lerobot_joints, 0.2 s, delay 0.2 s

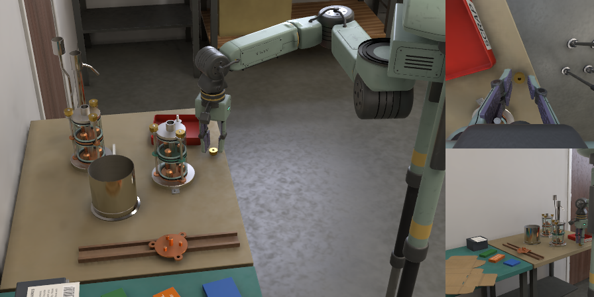R joints 73 91 -95 117 -92 85 -44, 645 -110 33, 0 0 -100, -100 4 0, 31. Torso joints 580. Base. Camera 267 1300 1026, 20 -80 -57, -97 -24 0
{"j1.pos": 73.3, "j2.pos": 90.6, "j3.pos": -94.9, "j4.pos": 117.4, "j5.pos": -91.7, "j6.pos": 85.3, "j7.pos": -43.7, "grip.pos": 25, "t1.pos": 580.0, "forward.pos": 0.0, "left.pos": 0.0, "turn_left.pos": 0.0}

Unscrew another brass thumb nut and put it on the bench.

{"j1.pos": 73.3, "j2.pos": 94.3, "j3.pos": -89.6, "j4.pos": 117.4, "j5.pos": -86.0, "j6.pos": 88.3, "j7.pos": -37.5, "grip.pos": 25, "t1.pos": 580.1, "forward.pos": -0.2, "left.pos": 0.0, "turn_left.pos": 0.0}
